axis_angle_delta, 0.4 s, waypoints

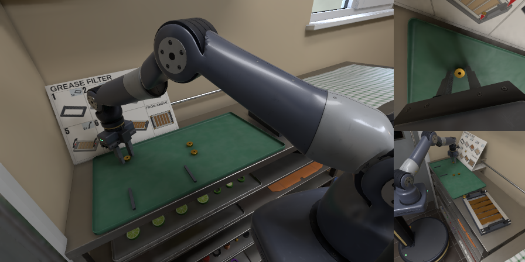R 472 501 23, 0 0 -100, 78 -63 -1, 33. Base. Camera -83 298 417, 85 -9 -52, -17 -98 -10

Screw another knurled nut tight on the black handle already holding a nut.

position: 0.0 0.0 -0.3; rotation: -0.86 -0.50 -0.01 0.5; gripper: 1.2
base: 0.0 0.0 0.0
